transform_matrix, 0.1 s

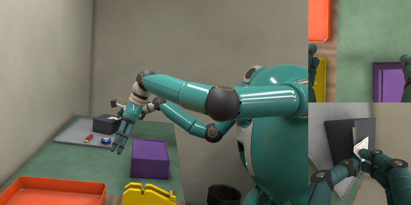R 667 -379 95, 83 -31 -46, 44 -16 89, 0, tips 0 -6 144, 12 7 146, -12 6 146. L 607 170 171, 34 -4 -94, 0 -100 4, 126, tips 0 75 145, 12 -74 147, -12 -74 147. Base. Camera 498 1186 548, 0 -97 -22, -100 -2 8
right matrix: 0.347 0.436 0.830 0.667 0.938 -0.159 -0.309 -0.379 -0.003 0.886 -0.464 0.095; gripper: 0.000; thumb: 0.000 -0.006 0.144; index: 0.012 0.007 0.146; middle: -0.012 0.006 0.146
left matrix: 0.942 0.004 0.336 0.607 0.016 -0.999 -0.035 0.170 0.336 0.039 -0.941 0.171; gripper: 0.126; thumb: 0.000 0.075 0.145; index: 0.012 -0.074 0.147; middle: -0.012 -0.074 0.147
base: 0.000 0.000 0.000

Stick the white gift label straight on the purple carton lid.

right matrix: 0.348 0.434 0.831 0.665 0.938 -0.159 -0.309 -0.378 -0.003 0.887 -0.462 0.123; thumb: 0.000 -0.008 0.144; index: 0.012 0.009 0.146; middle: -0.012 0.008 0.146
left matrix: 0.942 0.004 0.337 0.607 0.017 -0.999 -0.035 0.170 0.336 0.039 -0.941 0.171; thumb: 0.000 0.076 0.145; middle: -0.012 -0.073 0.147
